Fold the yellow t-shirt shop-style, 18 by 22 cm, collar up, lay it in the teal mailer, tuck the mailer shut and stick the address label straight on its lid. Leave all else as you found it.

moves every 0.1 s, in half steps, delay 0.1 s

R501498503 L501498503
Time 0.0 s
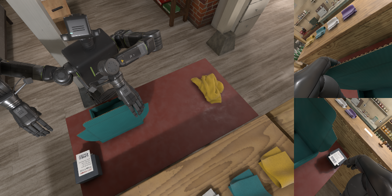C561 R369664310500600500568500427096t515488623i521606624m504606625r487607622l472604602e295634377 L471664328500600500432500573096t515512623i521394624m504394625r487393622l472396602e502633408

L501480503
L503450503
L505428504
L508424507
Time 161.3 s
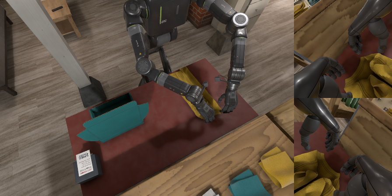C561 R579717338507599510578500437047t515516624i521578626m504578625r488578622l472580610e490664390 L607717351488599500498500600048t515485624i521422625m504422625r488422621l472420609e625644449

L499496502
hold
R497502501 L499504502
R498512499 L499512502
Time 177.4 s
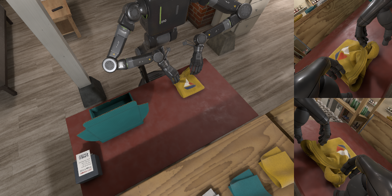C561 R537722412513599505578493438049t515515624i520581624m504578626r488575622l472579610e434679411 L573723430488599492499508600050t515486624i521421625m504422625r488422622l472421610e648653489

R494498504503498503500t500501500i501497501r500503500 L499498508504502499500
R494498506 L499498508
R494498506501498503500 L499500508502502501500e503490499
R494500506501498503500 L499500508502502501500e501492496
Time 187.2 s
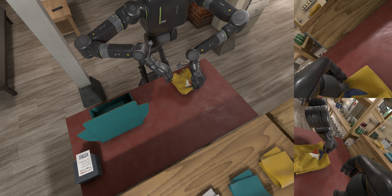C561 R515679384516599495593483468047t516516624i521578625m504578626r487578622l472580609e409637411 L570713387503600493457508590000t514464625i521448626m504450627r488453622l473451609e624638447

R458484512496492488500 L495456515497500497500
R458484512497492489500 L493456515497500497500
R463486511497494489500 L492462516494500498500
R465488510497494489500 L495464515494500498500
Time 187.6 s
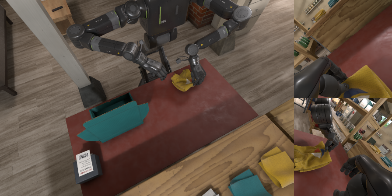C561 R507676386524597494593475473047t516516624i521578625m504578626r487578622l472580609e401628422 L569705389505599490457511589000t514464625i521448626m504450627r488453622l473451609e625634447

R468488508497494489500 L495466515
R470488507497494491500 L496468513496500499500
R482492505 L497480510498500499500
hold
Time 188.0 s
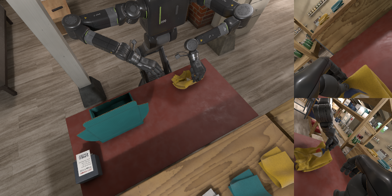C561 R502674387530595492592469477047t516516624i521578625m504578626r487578622l472580609e397622429 L568700392506599487457514589000t514464625i521448626m504450627r488453622l473451609e625631447

R501498503
hold
hold
L501498503
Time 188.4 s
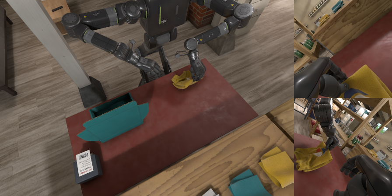C561 R502674387530595493592469477047t516516624i521578625m504578626r487578622l472580609e397622429 L568700392506599487457514589000t514464625i521448626m504450627r488453622l473451609e625631447

hold
R503498503
R505498504
hold
hold
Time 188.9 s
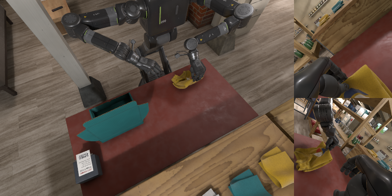C561 R502674388530595493592469477047t516516624i521578625m504578626r487578622l472580609e397622429 L568699392506599487457514589000t514464625i521448626m504450627r488453622l473451609e625631447

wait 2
R502498501 L498476508e497478497
L495454515500502500500
L492438518
L494440519500504500500
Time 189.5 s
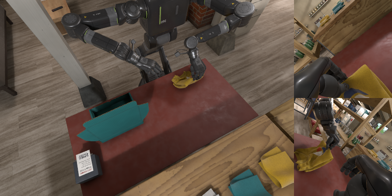C561 R502674387530595493592469477047t516516624i521578625m504578626r487578622l472580609e397622429 L567694393506599487458514589000t514464625i521448626m504450627r488453622l473451609e626626447

L494442519500504500500
L494444517500504500500
L494448517500504500500e499462504
L493450515500504500500e502462507
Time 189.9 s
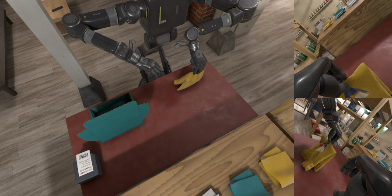C561 R502674388530595493592469477047t516516624i521578625m504578626r487578622l472580609e397622429 L566683397506599487460514590000t514464625i521448626m504450627r488453622l473451609e627620449

L495452515500508500500
L496456513502512501500
L500458513502520501500
L500458513500524500500
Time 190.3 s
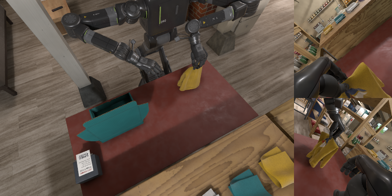C561 R502674388530595493592469477047t516516624i521578625m504578626r487578622l472580609e397622429 L564676399505599487464514592000t514464625i521448626m504450627r488453622l473451609e628616451

L502460513500526500500
L502460513500526500500
L504462514500526500500
L504464514499526502500
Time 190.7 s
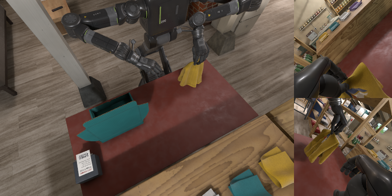C561 R502674388530595493592469477047t516516624i521578625m504578626r487578622l472580609e397622429 L564668401503599486482514597000t515464625i521448626m504450627r488453622l473451609e634611458

L504468512499528502500
L506472513500528500500e527484540
L507478511500528500500
L507484511500528500500
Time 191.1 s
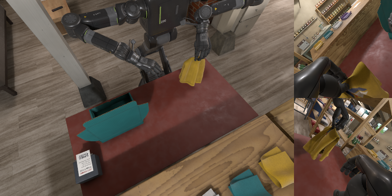C561 R502674388530595493592469477047t516516624i521578625m504578626r487578622l472580609e397622429 L565662404501599486499514599000t515464625i521448626m504450627r488453622l473451609e639609465

L505486510499530502500
L508488509500530500500
L508490509502530501500
L508490509502530501500
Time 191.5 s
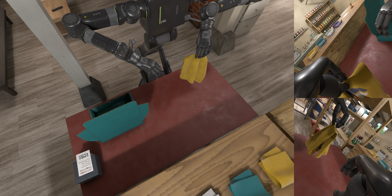C561 R502674388530595493592469477047t516516624i521578625m504578626r487578622l472580609e397622429 L566660405498599486519514597000t515463625i521448626m504450627r488453622l473451609e643610472

L508490509499530502500
L508492509499528502500
L508492509499528502500
L508492509500528500500
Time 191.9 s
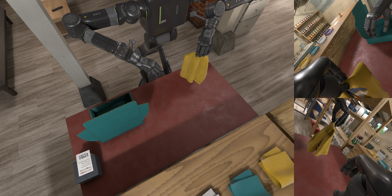C561 R502674388530595493592469477047t516516624i521578625m504578626r487578622l472580609e397622429 L566658407495599487537514592000t516463625i521448626m504450627r488453622l473451609e646611478

L508492507500528500500e510500522
L508494507500528500500e508500520
L508494507500528500500e507502517
L508494507500528500500
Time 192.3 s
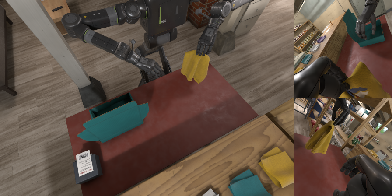C561 R502674388530595493592469477047t516516624i521578625m504578626r487578622l472580609e397622429 L567657408493599488553514583000t516463625i521447626m504450627r488453622l473451609e648611481

L508496507500526500500
L508494507499524502500
L508496507502524501500
L508496507502524501500
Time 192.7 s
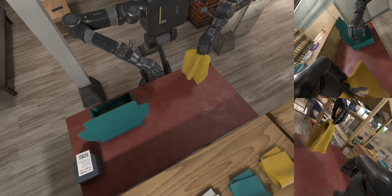C561 R502674388530595493592469477047t516516624i521578625m504578626r487578622l472580609e397622429 L569656409490599489567514573000t516463625i521447626m504450627r488453622l473451609e649614483

L506498506500524500500
L507496504500524500500
L507498504500522500500
L509496505500522500500
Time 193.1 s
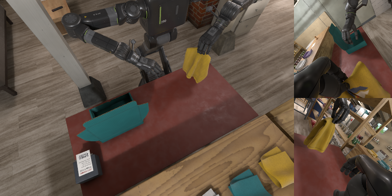C561 R502674388530595493592469477047t516516624i521578625m504578626r487578622l472580609e397622429 L570656410489599491578514562000t517463625i521447626m504450627r488453622l473451609e650617483

L509498505500522500500
L509498505500522500500
L507500504500520500500
L507498504500518500500e496504492
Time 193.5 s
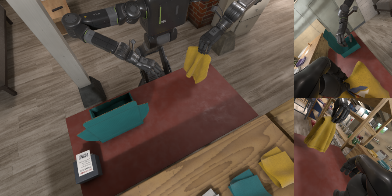C561 R502674388530595493592469477047t516516624i521578625m504578626r487578622l472580609e397622429 L571656411488599493585514551000t517463625i521447626m504450627r488453622l473451609e650619482

L506498502500512500500e497498495
hold
L502498501500502500500
hold
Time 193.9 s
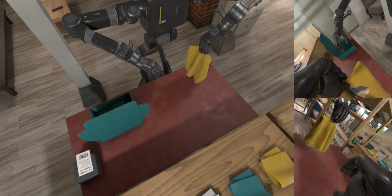C561 R502674388530595493592469477047t516516624i521578625m504578626r487578622l472580609e397622429 L572656412488599494589514544000t517463625i521447626m504450627r488453622l473451609e649619482

hold
hold
hold
hold
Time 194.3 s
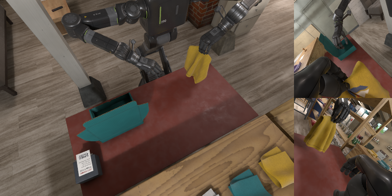C561 R502674388530595493592469477047t516516624i521578625m504578626r487578622l472580609e397622429 L572656412488599494589514543000t517463625i521447626m504450627r488453622l473451609e649619482

hold
hold
hold
hold
hold
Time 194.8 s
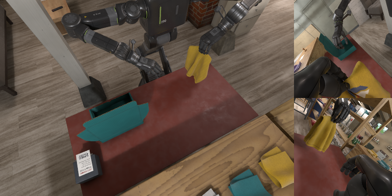C561 R502674388530595493592469477047t516516624i521578625m504578626r487578622l472580609e397622429 L572656412488599494589514543000t517463625i521447626m504450627r488453622l473451609e649619482

hold
hold
hold
hold
hold
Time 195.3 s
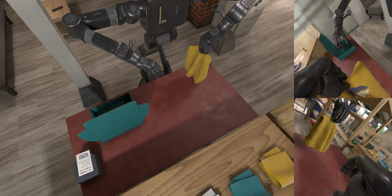C561 R502674388530595493592469477047t516516624i521578625m504578626r487578622l472580609e397622429 L572656412488599494589514543000t517463625i521447626m504450627r488453622l473451609e649619482

hold
L499500504500492500500
L496500507500482500500
L493498508500478500500
L492498510502476501500
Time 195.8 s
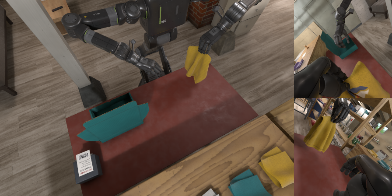C561 R502674388530595493592469477047t516516624i521578625m504578626r487578622l472580609e397622429 L571656412488599493585514551000t517463625i521447626m504450627r488453622l473451609e650618483

L493500508503476499500
L491500508501476498500
L491500508501476498500
L491500508500476500500
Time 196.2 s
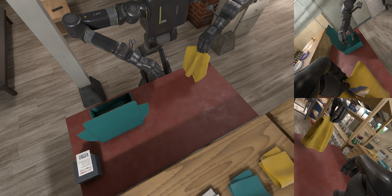C561 R502674388530595493592469477047t516516624i521578625m504578626r487578622l472580609e397622429 L569656414490599492577512563000t517463625i521447626m504450627r488453622l473451609e650615484

L491502508502476501500
L491502508503476499500
L489502507501474498500e495476496
L489502507501472498500e494476494
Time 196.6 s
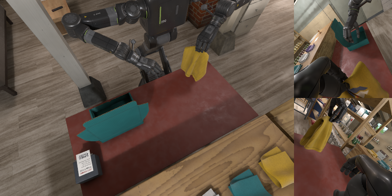C561 R502674388530595493592469477047t516516624i521578625m504578626r487578622l472580609e397622429 L567657415492599492566511574000t517463625i521447626m504450627r488453622l473451609e649612485

L489504507500472500500e492480491
L491504508503472499500
L491504508503472499500
L489504507501472498500
